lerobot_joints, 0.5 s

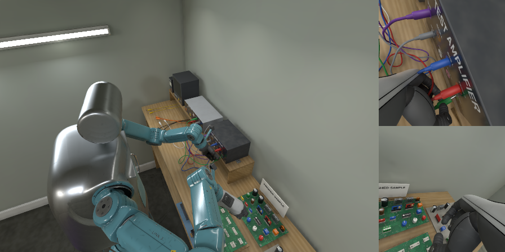R joints 122 63 -116 137 59 -94 133, 436 -300 1023, 17 12 -98, 58 -82 0, 11, tips 17 28 106, 18 66 108, 7 43 74. L joints 50 9 -44 98 29 -96 162, 552 1 940, 48 -71 -51, 0 -58 81, 0, tips 17 -36 106, 19 -56 108, 6 -45 62. Torso joints 306. Base. Camera 165 -598 1743, 28 73 -62, 92 -39 -4
{"right_j1.pos": 121.5, "right_j2.pos": 62.9, "right_j3.pos": -116.0, "right_j4.pos": 137.3, "right_j5.pos": 58.6, "right_j6.pos": -94.2, "right_j7.pos": 132.6, "right_grip.pos": 12, "right_thumb_x.pos": 17.2, "right_thumb_y.pos": 28.4, "right_thumb_z.pos": 106.5, "right_index_x.pos": 17.5, "right_index_y.pos": 65.6, "right_index_z.pos": 107.5, "right_middle_x.pos": 6.7, "right_middle_y.pos": 43.5, "right_middle_z.pos": 73.5, "left_j1.pos": 50.3, "left_j2.pos": 8.8, "left_j3.pos": -44.0, "left_j4.pos": 97.7, "left_j5.pos": 29.5, "left_j6.pos": -96.4, "left_j7.pos": 161.8, "left_grip.pos": 0, "left_thumb_x.pos": 17.1, "left_thumb_y.pos": -36.0, "left_thumb_z.pos": 106.2, "left_index_x.pos": 18.7, "left_index_y.pos": -55.5, "left_index_z.pos": 108.4, "left_middle_x.pos": 6.4, "left_middle_y.pos": -45.4, "left_middle_z.pos": 62.5, "t1.pos": 306.2, "forward.pos": 0.0, "left.pos": 0.0, "turn_left.pos": 0.0}

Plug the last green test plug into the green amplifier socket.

{"right_j1.pos": 121.4, "right_j2.pos": 62.7, "right_j3.pos": -116.0, "right_j4.pos": 137.1, "right_j5.pos": 58.5, "right_j6.pos": -94.2, "right_j7.pos": 132.6, "right_grip.pos": 12, "right_thumb_x.pos": 16.7, "right_thumb_y.pos": 28.2, "right_thumb_z.pos": 105.9, "right_index_x.pos": 17.7, "right_index_y.pos": 66.2, "right_index_z.pos": 107.7, "right_middle_x.pos": 6.7, "right_middle_y.pos": 43.3, "right_middle_z.pos": 73.2, "left_j1.pos": 50.3, "left_j2.pos": 9.0, "left_j3.pos": -43.7, "left_j4.pos": 98.3, "left_j5.pos": 27.6, "left_j6.pos": -96.3, "left_j7.pos": 163.2, "left_grip.pos": 1, "left_thumb_x.pos": 20.3, "left_thumb_y.pos": -56.7, "left_thumb_z.pos": 92.9, "left_index_x.pos": 22.9, "left_index_y.pos": -36.0, "left_index_z.pos": 93.9, "left_middle_x.pos": 6.5, "left_middle_y.pos": -45.3, "left_middle_z.pos": 62.5, "t1.pos": 306.3, "forward.pos": 0.0, "left.pos": 0.1, "turn_left.pos": 0.0}
